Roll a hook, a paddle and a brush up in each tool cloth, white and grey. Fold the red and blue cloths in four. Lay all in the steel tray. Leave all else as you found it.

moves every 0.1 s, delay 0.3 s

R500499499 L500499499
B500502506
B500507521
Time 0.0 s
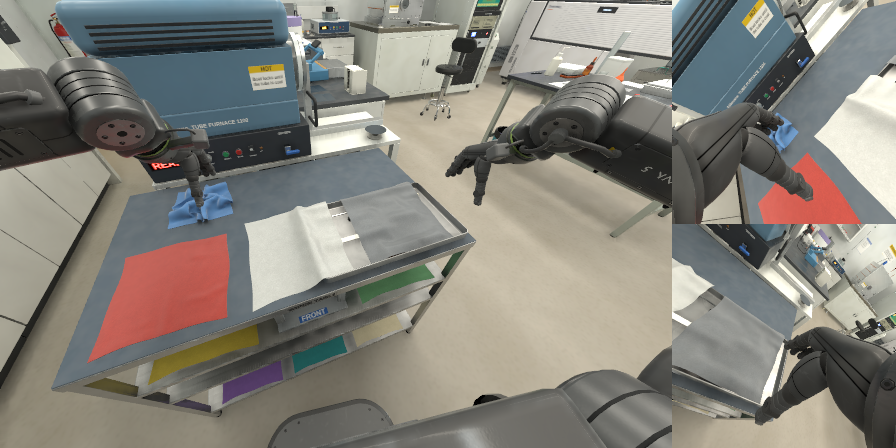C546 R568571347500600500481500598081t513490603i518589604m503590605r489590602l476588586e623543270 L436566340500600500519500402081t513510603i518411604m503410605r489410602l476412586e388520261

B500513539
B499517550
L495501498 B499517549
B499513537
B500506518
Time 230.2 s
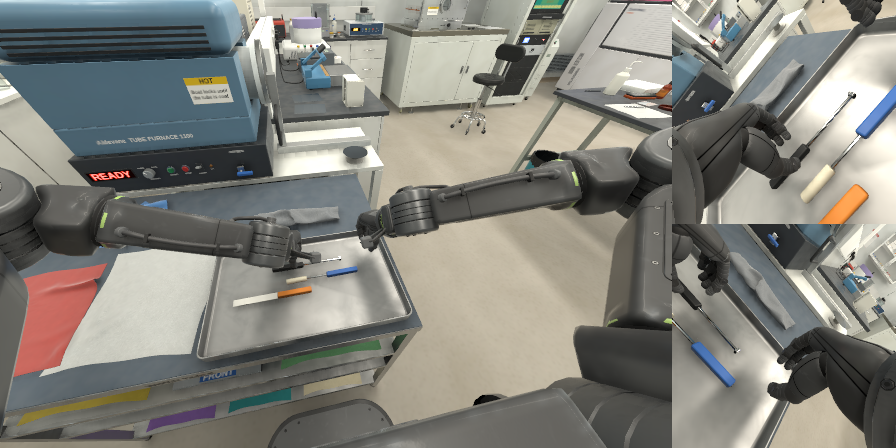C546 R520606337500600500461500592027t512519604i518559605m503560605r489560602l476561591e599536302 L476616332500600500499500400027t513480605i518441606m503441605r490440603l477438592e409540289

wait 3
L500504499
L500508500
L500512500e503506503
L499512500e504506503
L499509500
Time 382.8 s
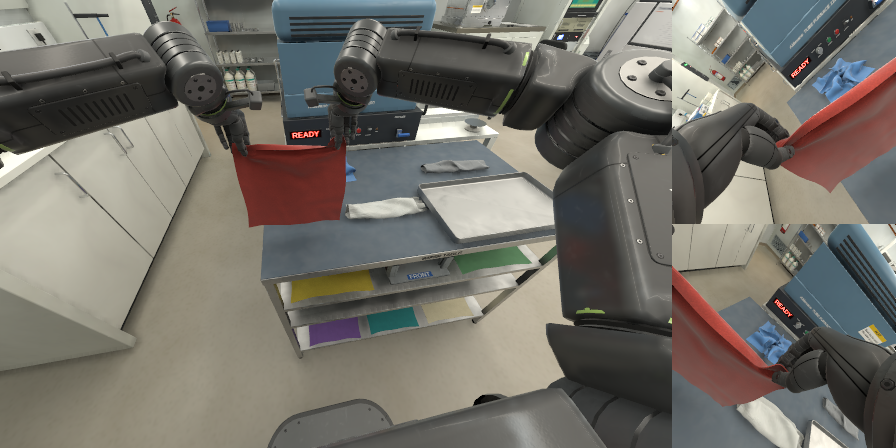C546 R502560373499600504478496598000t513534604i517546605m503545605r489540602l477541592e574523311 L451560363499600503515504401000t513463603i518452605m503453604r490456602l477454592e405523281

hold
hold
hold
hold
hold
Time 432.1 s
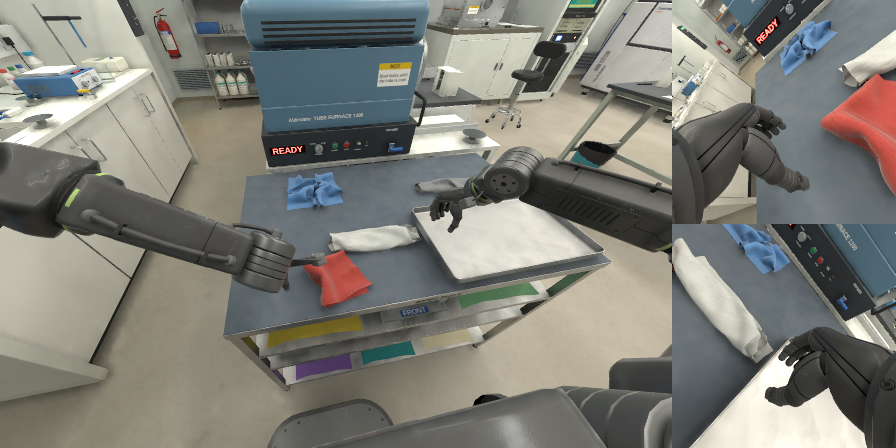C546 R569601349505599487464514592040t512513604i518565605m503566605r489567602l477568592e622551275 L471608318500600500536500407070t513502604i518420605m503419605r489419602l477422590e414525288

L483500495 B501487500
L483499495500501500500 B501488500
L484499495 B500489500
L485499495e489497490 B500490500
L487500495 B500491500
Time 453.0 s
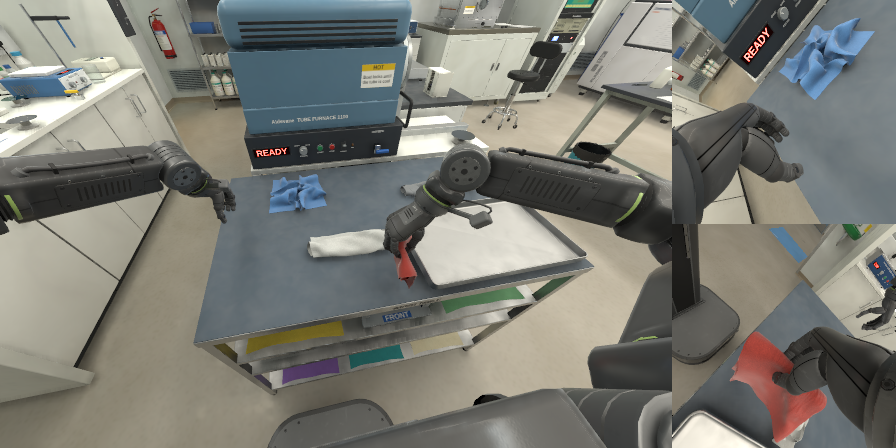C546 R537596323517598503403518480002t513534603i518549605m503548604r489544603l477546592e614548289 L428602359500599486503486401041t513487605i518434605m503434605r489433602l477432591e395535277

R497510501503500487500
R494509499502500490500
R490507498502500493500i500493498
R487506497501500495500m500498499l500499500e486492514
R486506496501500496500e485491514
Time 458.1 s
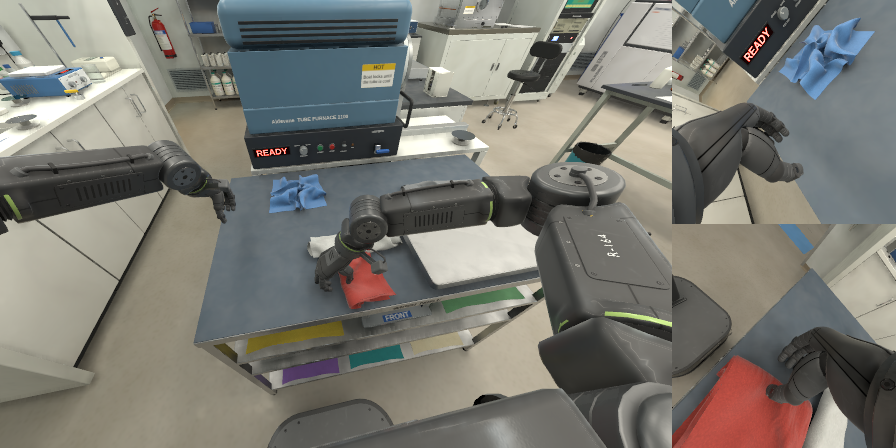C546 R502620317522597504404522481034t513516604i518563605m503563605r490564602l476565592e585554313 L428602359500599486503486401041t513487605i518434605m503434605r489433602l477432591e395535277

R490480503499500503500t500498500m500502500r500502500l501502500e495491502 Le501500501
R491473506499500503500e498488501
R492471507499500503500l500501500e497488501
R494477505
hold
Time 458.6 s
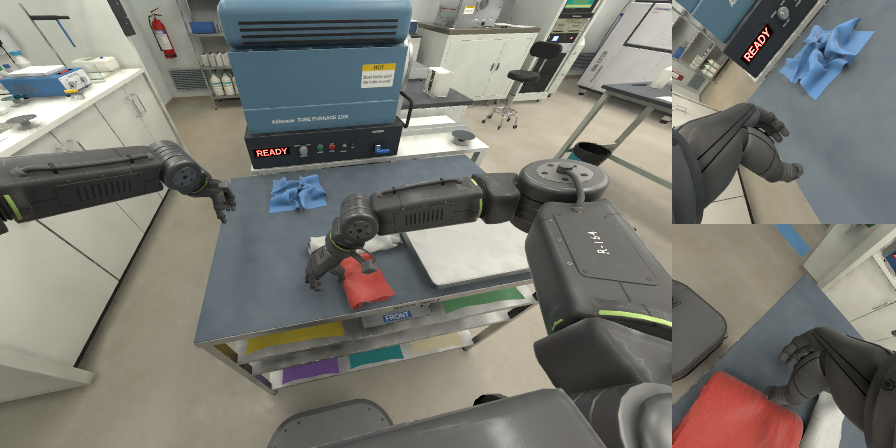C546 R497618316520598504404520481038t513514604i518565605m503565605r490565602l477567592e582553315 L429602359500599486503486401041t513487605i518434605m503434605r489433602l477432591e395535277

R499494500500500501500
hold
hold
hold
R501497510500507500500 L502500501
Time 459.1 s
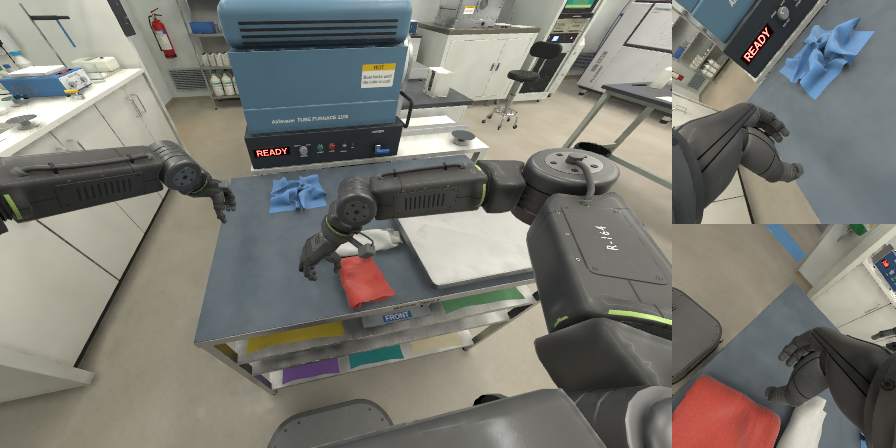C546 R494610318517598503404518480039t513513604i518565605m503566605r490566602l477568592e581550315 L429602359500599486503486401041t513487605i518434605m503434605r489433602l477432591e395535277

R501495521500514500500 L504501504
R501493531500520500500 L505502506
R500493534500523500500 L506503507499500500500
R500493535501524500500 L506503507
R500493535501524500500 L506503507
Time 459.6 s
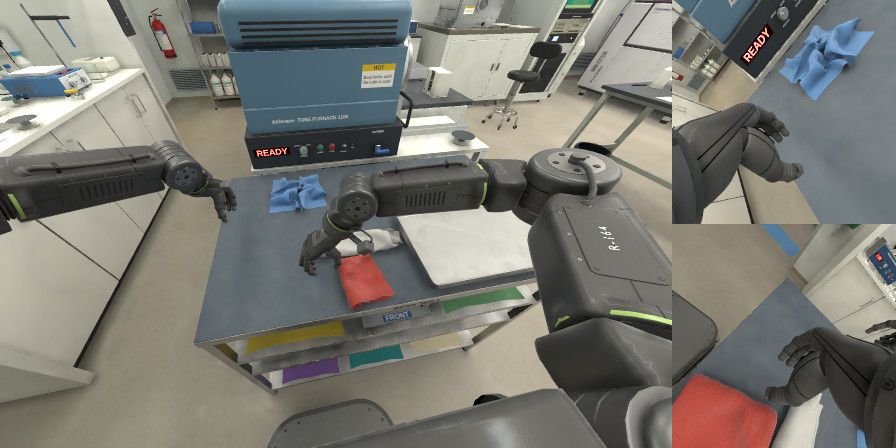C546 R495609322517598502402517488039t513513604i518565605m503566605r490566602l477568592e582549315 L429603360500599486503486401041t513487605i518434605m503434605r489433602l477432591e396535278

R501492536501523500500 L505503507499500500500
R501492536500523500500e494493502 L506503507
R501492536500523500500 L506503507
R500492535500524500500 L506503507499500500500
R500492535501524500500 L506503507
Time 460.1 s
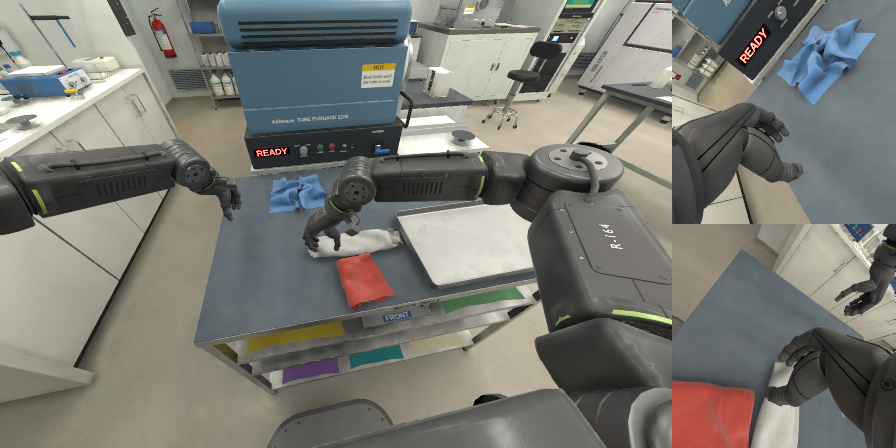C546 R494607335517598497403517518039t513513604i518565605m503566605r490566602l477568592e581548315 L431604363501599485503485401041t513487605i518434605m503434605r489433602l477432591e399536281

R500492535501524500500 L506503507
R501492536501524500500 L506502508
R501493536501523500500 L507503508499500500500
R499499538501523500500e481499506 L511504510
R498505542501523500500e477502507 L515506512499501500500
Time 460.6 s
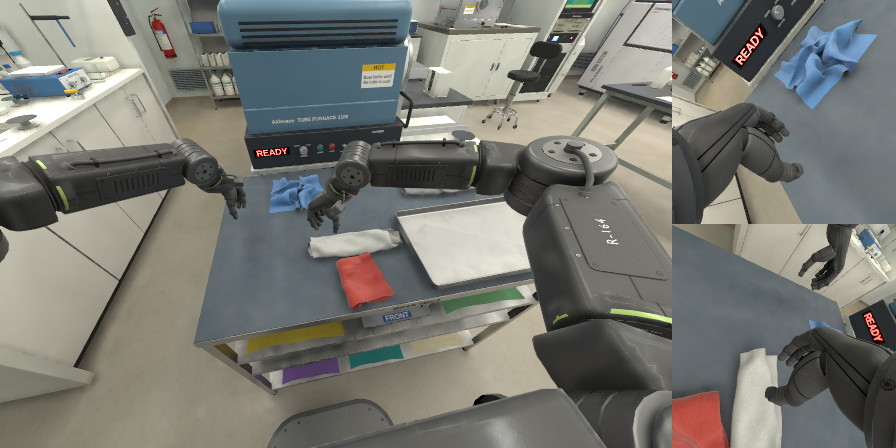C546 R494604349515598491413518547039t513513604i518565605m503566605r490566602l477568592e578546316 L433606366501599483503483401041t513487605i518434605m503434605r489433602l477432591e402538284

R496510544501523500500e472505508 L519506514
R496513546501523500500e469508508 L521507515501502500500
R495514546501523500500e465510508 L522507516501502500500
R495514546501523500500e464511506 L522507516
R495513546501523500500e459513506 L522507516500502500500
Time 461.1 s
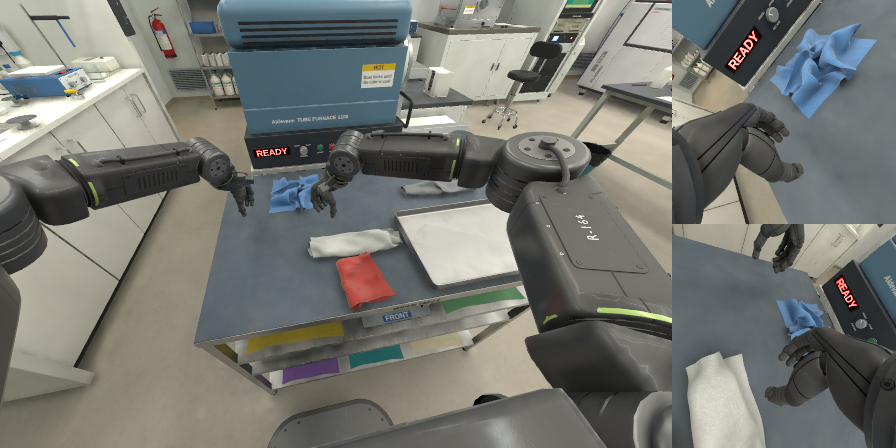C546 R494604363513598487430518569039t513513604i518565605m503566605r490566602l477568592e571545318 L437607370500598482502482402041t513487605i518434605m503434605r489433602l477432591e407540288

R496513544501522500500e458514504 L521507515
R497510532501517500500 L516505510
L510503505
hold
L501499499501500500500
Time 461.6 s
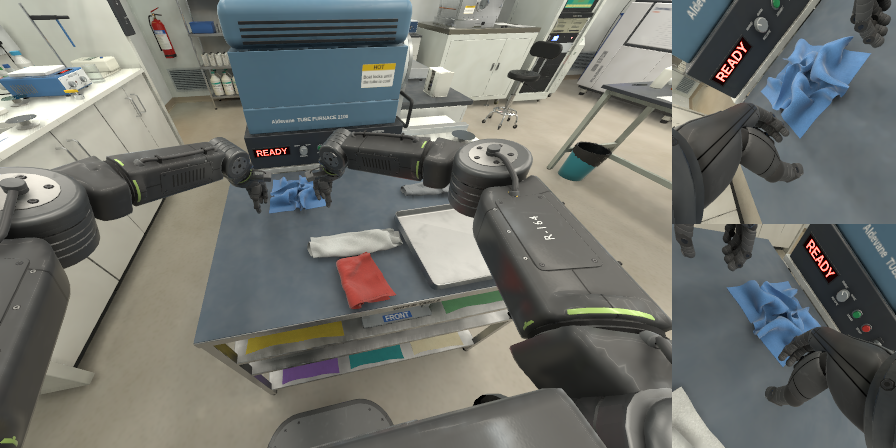C546 R492609381508598484453518587039t513513604i518565605m503566605r490566602l477568592e558549321 L445610376500598482500482402041t513487605i518434605m503434605r489433602l477432591e416544293

hold
L500500499
R499501500500499500500 L501501500500501500500
R495507503499497500500 L506507504499503500500
R491514508498494499500 L512514508498506500500
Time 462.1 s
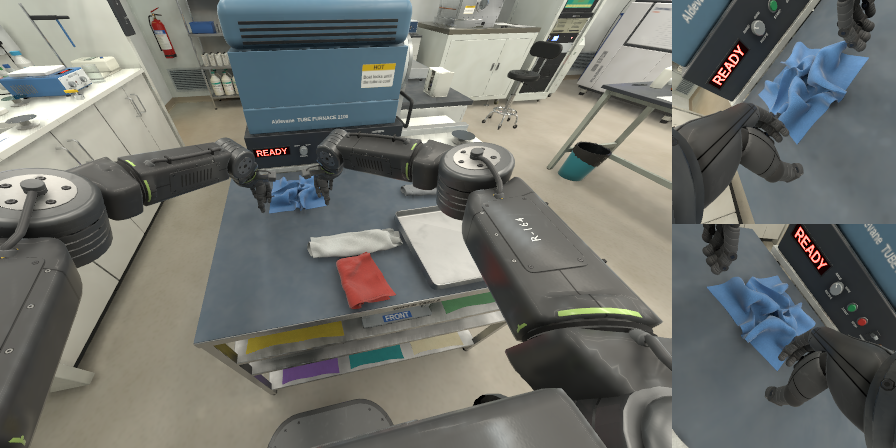C546 R491611385507598484461517590039t513513604i518565605m503566605r490566602l477568592e553550321 L448611378500598482499482402041t513487605i518434605m503434605r489433602l477432591e419545295

R487520511498492499500 L517520512498508500500
R486523512498491499500 L518523513497509500500
R489520508 L514520509
R494516504 L508516504
R498511501500498500500 L503511501
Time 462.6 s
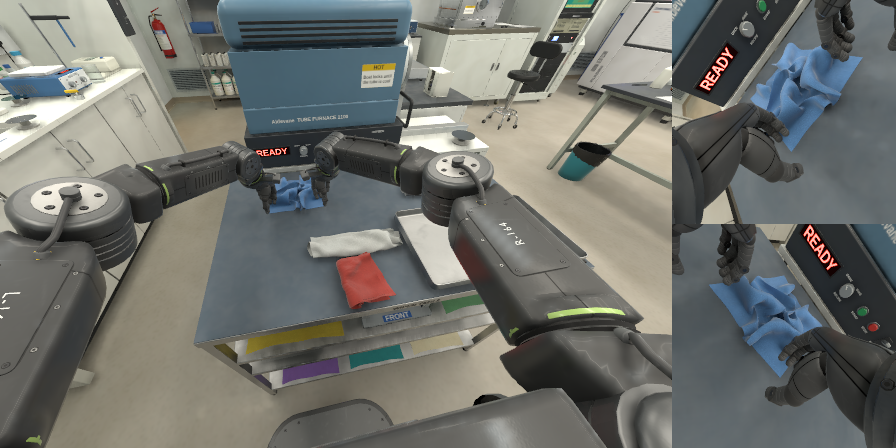C546 R489615388509598482456520588039t513513604i518565605m503566605r490566602l477568592e548554321 L451615381499598481493481402041t513487605i518434605m503434605r489433602l477432591e423549297

R500509499 L501509499
R500506498
hold
R500502498i500501500
Rm501500500
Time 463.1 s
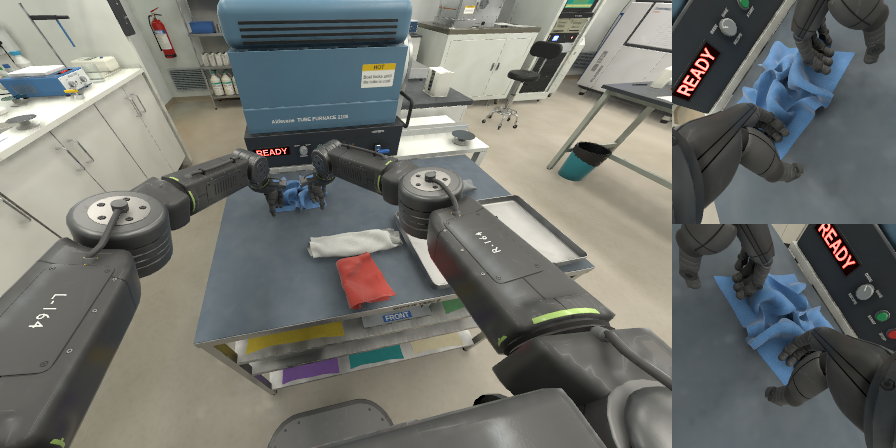C546 R486621390510598482452521585039t513513604i518565605m503566605r490566602l477568592e539560319 L453621383498598479489479403041t513487605i518434605m503434605r489433602l477432591e431556299

hold
Ri499502501 L500502498
Rm500501501
Rm500501501
Ri500503500 L499502497
R501502497 L494502495
R500502496 L488502493
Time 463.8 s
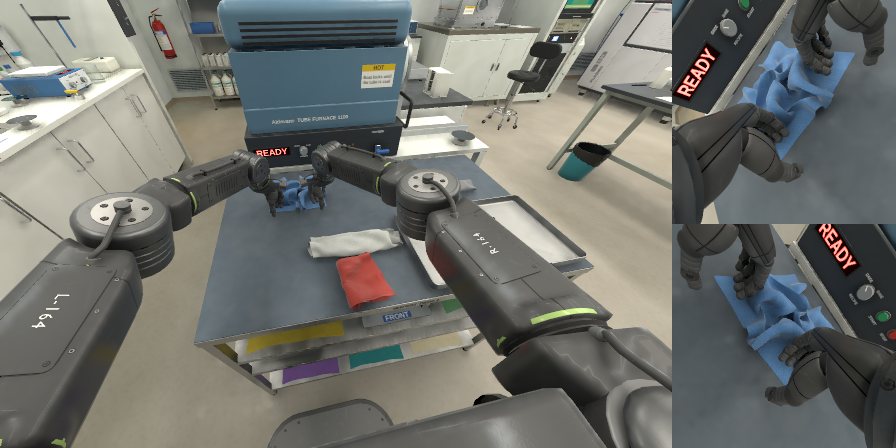C546 R486621391509598482452520585039t513513604i517564605m503565605r490566602l477568592e538561320 L453621384498598480489480403040t513487605i517435605m503435605r489433602l477432591e431557299

R499502496i500504500 L482502491m500499500
R498502495 L477503490
R498502495 L475503489i499502500
R497502494 L475503489e481496494
R497502494i501502500 L474503489
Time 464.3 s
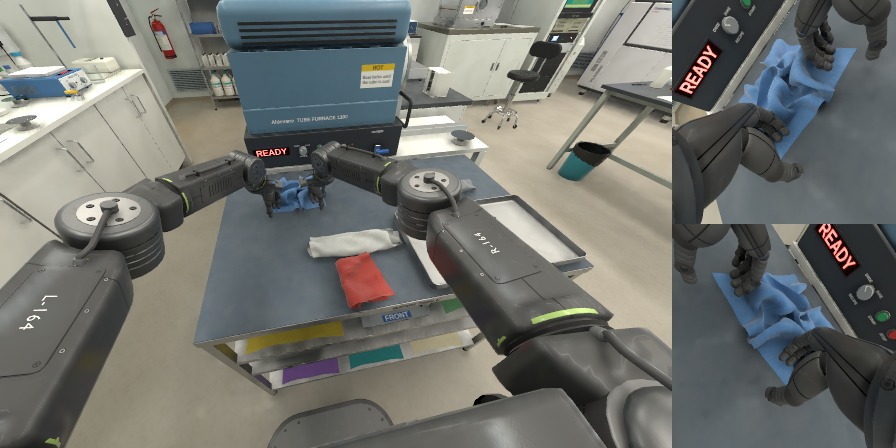C546 R486621390509598482452520585040t513513604i517565605m503566605r490566602l477568592e538560320 L450621382498598480489480403042t513487605i519433605m503434605r489433602l477432591e428556299

R496502493 L474502489i498503500
R491502490i502501501 L473502487m500501500
R484502487 L473502485i498503500
R479502483m501499500 L473502484i498502500
R476502482 L472502483
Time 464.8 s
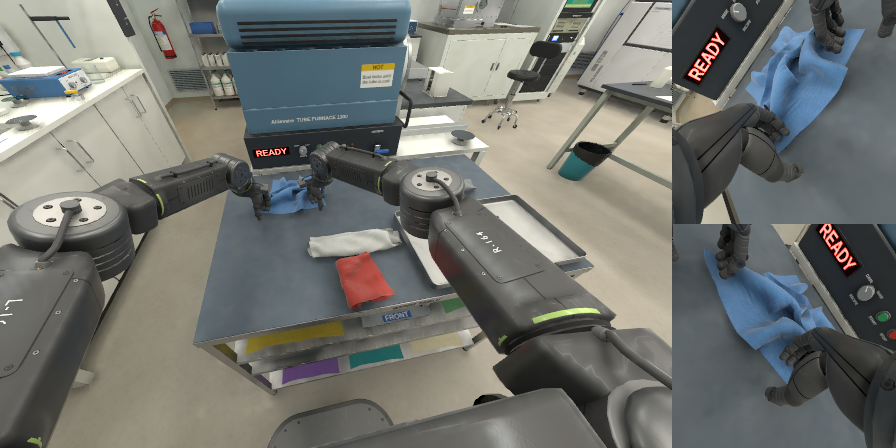C546 R485621389509598483452520586041t513513604i517567605m503566605r490566602l477568592e539560320 L442621379498598480488480403041t513487605i518434605m504434605r489433602l477432591e420554296

R476502481i502501500 L472502483
R476502481 L473502482
R478502478e492496499 L475502480
R481502476i502502500m499500500 L478502478
R483502474m499501500 L481503476
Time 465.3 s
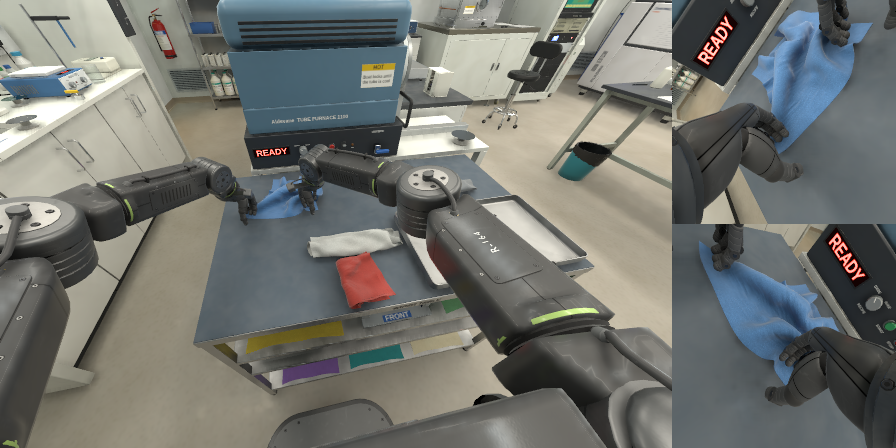C546 R478621384509598483452520586039t513513604i517565605m504565605r490566602l477568592e538559320 L433621374498598480489480403040t513487605i517435605m504434605r489433602l477432591e411552292

R484502473i502501501 L482503475i500502500e480492485
R485502472 L483503474m499501501
R486502472i502499501 L484503473
R489503471i502498500 L487503472i500506500m500501500
R493503470i502497500 L491503470m500500499
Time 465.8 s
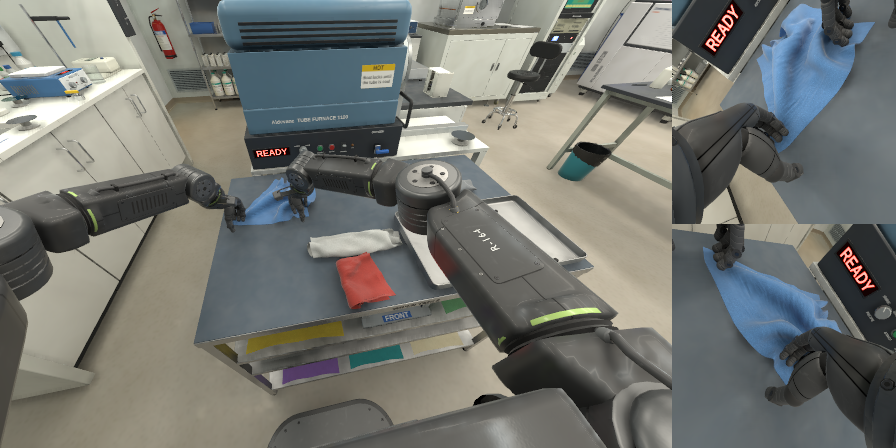C546 R471621377509598483452520586041t513513604i518568605m503566605r490566602l477568592e537557320 L426621367498598481489481403042t513487605i517432605m503434605r489433602l477432591e401550286

R497503469i502496500 L495503469i500507500
R499503468i502495500e509492502 L498503468i499508500
R500503467i501494500 L499503468
R501503469i501493499 L500503469i499510499
R501503476i500492499 L500503476i500510499
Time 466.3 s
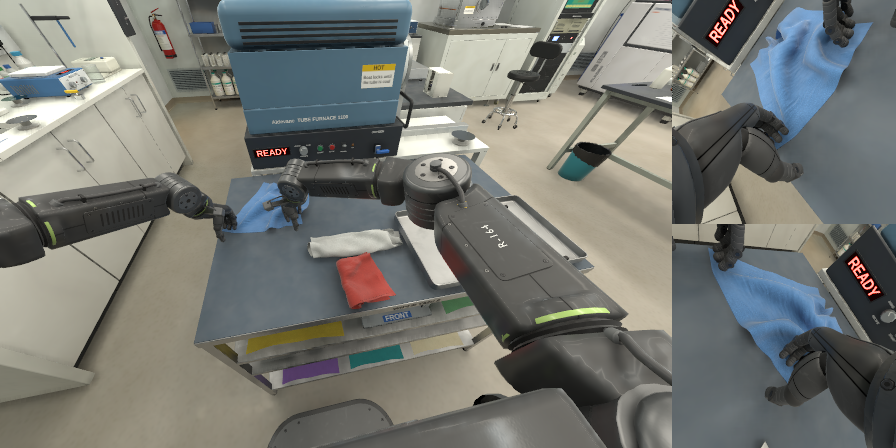C546 R468621367509598483452519586042t513513604i518570606m503566605r490566602l477568592e540555320 L422621357498598481489481402042t513487605i518431606m503434605r489433602l477432591e394547279

Ri500492499
hold
Rm501498500 L500502495
Ri499503500 Li501498500m501502501
Ri499504501m501496501 Li501495500
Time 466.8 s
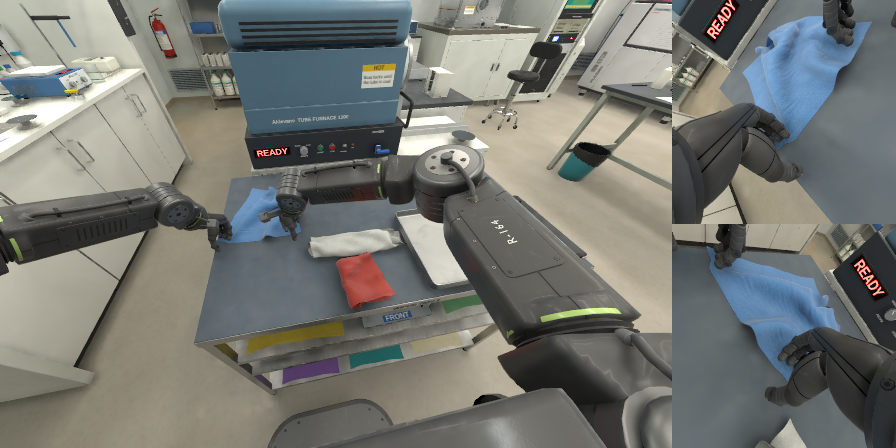C546 R468621359509598483452519585039t513513604i519562605m502568605r490566602l477568592e544552321 L422621349498598480489480403039t513487605i517439605m503433605r489433602l477432591e389545273

Rm501496501 Li500494500m501503501
Lm501504501
Ri500502500m501496500 L501501498
L501496499m500505500
L501492500m500505500
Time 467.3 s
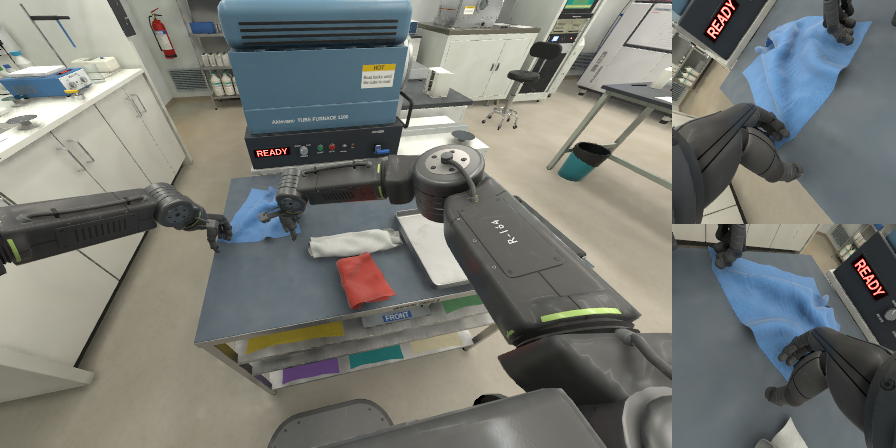C546 R468621358510598483452520585040t513513604i518564605m503567605r490566602l477568592e544551321 L422621349498598480489480403041t513487605i518435605m503432605r489433602l477432591e389545272

Ri500503500 L501492505
L501494510m500499500
L501498514m500498500
L500501514m500498500e511501513
Ri500503500 L500503510e509502511
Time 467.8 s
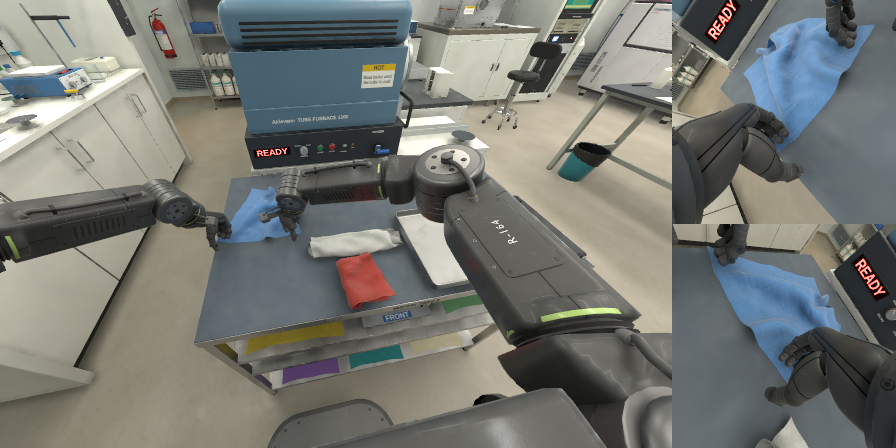C546 R468621358510598482452520585039t513513604i517565605m504564605r490566602l477568592e544551321 L422619350498598479489479403039t513487605i517434605m504437605r489433602l477432591e389545272

Ri500503501m500500501 L500505505
Ri500504501 L501506502
R502502496m500501500 L501506498
R502502492 L500505490
R503502487 L500503482
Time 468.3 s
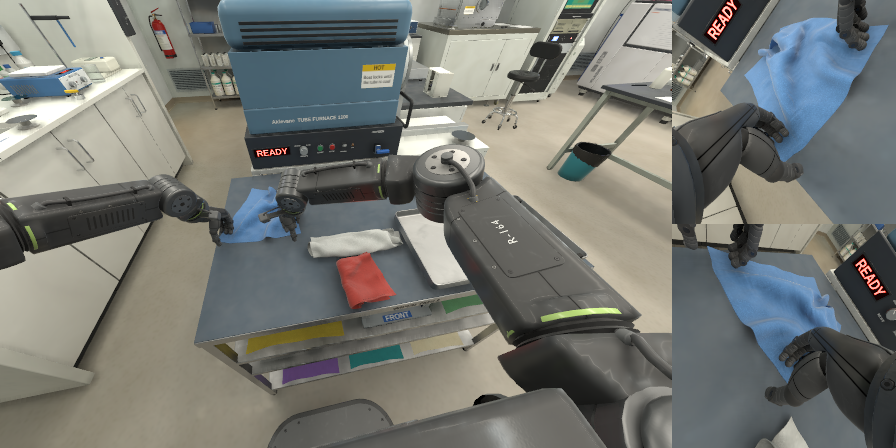C546 R468621358509598482452520585038t513513604i517565605m504564605r490566602l477568592e544551321 L422620354498598479489479403040t513487605i517434605m504435605r489433602l477432591e392545276

R504502483i501503500m499501500 L500503475
R504503479i502500500 L500503471
R504503475499500499500i502496500 L502503469m500504500
R505503472i502492501 L503503468m500505500
R505503470i502489501 L504503467m500506500
